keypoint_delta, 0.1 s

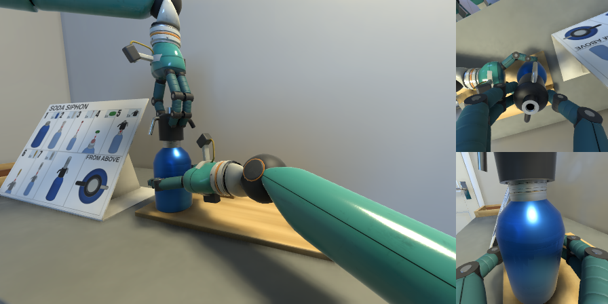R -126 119 408, -77 17 61, 62 0 78, 72, tips 0 -45 145, 12 43 146, -12 45 146. L -125 -11 406, 1 100 0, -72 1 69, 42, tips 0 29 145, 12 -29 146, -12 -30 146. Base. Head 23 8. Camera 197, 0 15 99, 100 0 0

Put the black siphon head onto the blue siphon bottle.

R500500500510500511491500488t500532493i500474496m500472496 L500502501521500498479500502t500471489i500524493m500526492 B500500500 E499500
